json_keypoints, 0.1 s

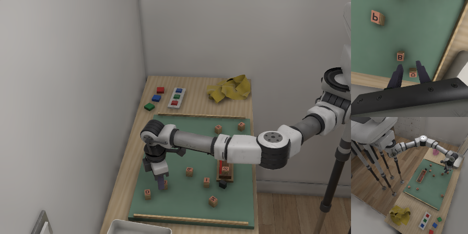R 830 194 932, -2 -1 -100, -41 91 0, 35. Base. Camera 633 1140 1980, 11 -77 -62, -99 -11 -4
{"arm": {"points": [833.0, 194.8, 1051.6, 841.6, 168.8, 931.6, 819.1, 218.6, 931.6]}, "base": [0.0, 0.0, 0.000]}

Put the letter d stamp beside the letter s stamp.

{"arm": {"points": [864.9, 209.2, 1040.6, 870.3, 182.4, 920.6, 855.8, 235.2, 920.6]}, "base": [0.0, -0.1, 0.000]}
